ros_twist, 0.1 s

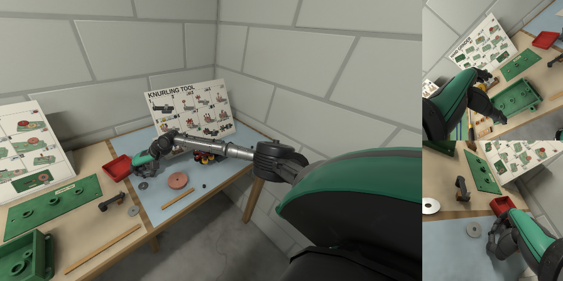R 586 -117 852, 5 6 -100, 66 75 7, 2, tips 18 34 107, 18 57 108, 7 45 63, -10 43 56, -22 42 51. L 439 264 1102, 0 0 -100, -100 0 0, 96, tips 15 12 123, 21 -106 124, 4 -106 125, -13 -107 122, -28 -104 102. Base. Head -38 34. Camera 101 -54 1368, 61 -51 -61, -61 -79 4

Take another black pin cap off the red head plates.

right_twist: {linear: {x: 0.003, y: 0.004, z: 0.004}, angular: {x: 0.00, y: 0.00, z: 0.00}}
right_gripper: {position: 0.004}
right_thumb: {thumb_x: 0.000, thumb_y: 0.000, thumb_z: 0.000}
right_index: {index_x: 0.000, index_y: 0.000, index_z: 0.000}
right_middle: {middle_x: 0.000, middle_y: 0.000, middle_z: 0.000}
right_ring: {ring_x: 0.000, ring_y: 0.000, ring_z: 0.000}
right_little: {little_x: 0.000, little_y: 0.000, little_z: 0.000}
left_twist: {linear: {x: 0.000, y: 0.000, z: 0.000}, angular: {x: 0.00, y: 0.00, z: 0.00}}
left_gripper: {position: 0.096}
left_thumb: {thumb_x: 0.000, thumb_y: 0.000, thumb_z: 0.000}
left_index: {index_x: 0.000, index_y: 0.000, index_z: 0.000}
left_middle: {middle_x: 0.000, middle_y: 0.000, middle_z: 0.000}
left_ring: {ring_x: 0.000, ring_y: 0.000, ring_z: 0.000}
left_little: {little_x: 0.000, little_y: 0.000, little_z: 0.000}
cmd_vel: {linear: {x: 0.000, y: 0.000}, angular: {z: 0.00}}
head: {pan: 0.00, tilt: 0.00}
